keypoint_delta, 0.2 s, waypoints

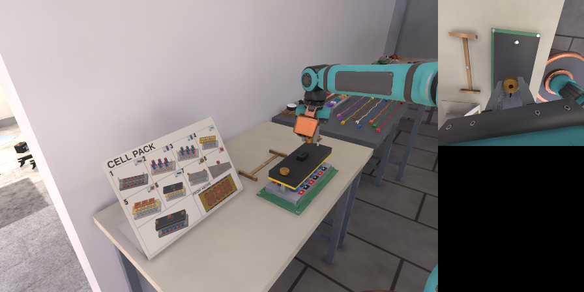R 316 435 859, 0 100 0, 91 0 -40, 29. Base. Camera 605, -2 46 89, 100 5 0

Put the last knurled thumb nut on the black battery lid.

R545510546528501482478500518 B500500500
